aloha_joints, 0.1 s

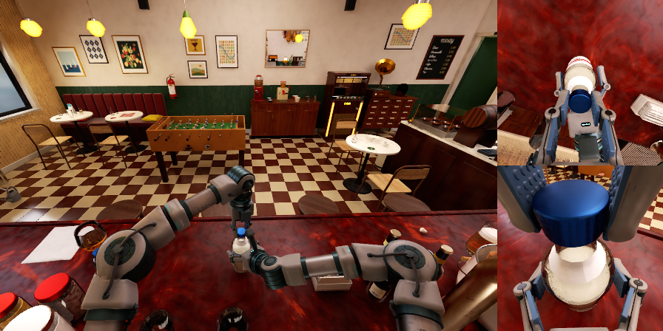R joints 106 30 -116 116 -154 47 -87, 561 7 125, 74 45 -49, 51 -86 -1, 82. L joints 112 6 -96 61 -70 98 -105, 552 1 229, 0 1 -100, 34 -94 -1, 31. Torso joints 527. Base. Camera 81 -5 775, 86 -4 -51, -4 -100 0
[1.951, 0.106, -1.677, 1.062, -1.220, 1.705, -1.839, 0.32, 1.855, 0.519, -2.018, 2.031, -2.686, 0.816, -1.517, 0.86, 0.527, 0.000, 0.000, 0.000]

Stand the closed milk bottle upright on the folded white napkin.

[1.955, 0.107, -1.674, 1.061, -1.218, 1.709, -1.840, 0.00, 1.854, 0.525, -2.023, 2.034, -2.684, 0.800, -1.523, 1.00, 0.528, 0.000, 0.000, 0.000]
